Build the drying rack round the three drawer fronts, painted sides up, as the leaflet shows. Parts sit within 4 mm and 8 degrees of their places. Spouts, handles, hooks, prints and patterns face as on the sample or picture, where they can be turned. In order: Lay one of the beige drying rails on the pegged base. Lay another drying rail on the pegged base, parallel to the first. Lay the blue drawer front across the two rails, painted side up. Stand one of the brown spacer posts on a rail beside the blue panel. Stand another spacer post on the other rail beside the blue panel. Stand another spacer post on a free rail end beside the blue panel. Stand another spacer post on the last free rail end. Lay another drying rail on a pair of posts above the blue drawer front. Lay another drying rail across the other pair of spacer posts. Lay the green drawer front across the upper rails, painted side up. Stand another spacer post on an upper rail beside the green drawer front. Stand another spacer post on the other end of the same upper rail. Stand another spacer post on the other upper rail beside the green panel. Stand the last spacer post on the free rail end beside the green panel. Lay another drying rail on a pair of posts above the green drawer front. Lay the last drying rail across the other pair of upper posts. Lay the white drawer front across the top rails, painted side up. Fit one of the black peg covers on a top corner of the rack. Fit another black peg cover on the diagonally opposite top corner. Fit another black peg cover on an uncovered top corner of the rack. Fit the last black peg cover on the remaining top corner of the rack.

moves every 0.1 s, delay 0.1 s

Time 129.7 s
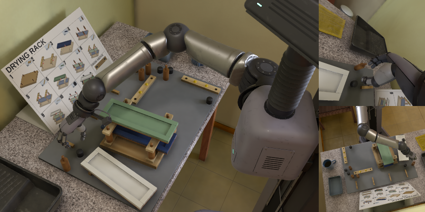C549 R430728407501600501411501454036t513515604i520564605m505564606r492533556e511664456

R480521489500508501500
R491520495
R497514498
hold
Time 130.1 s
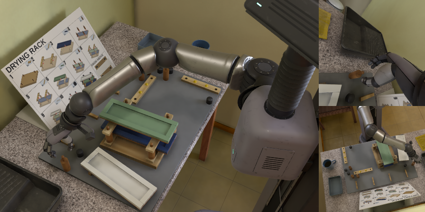C549 R421735402500600500407500464037t513515604i520564605m505564606r492533556e505668445

R500502499500500500500
hold
hold
hold
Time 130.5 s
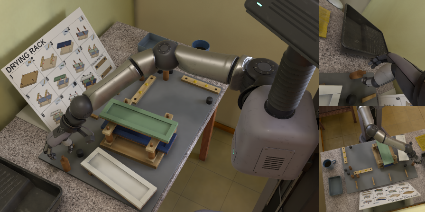C549 R421737402500600500407500464037t513515604i520564605m505564606r492533556e505669445

R501492499
R501485499
R501479500
R501480500
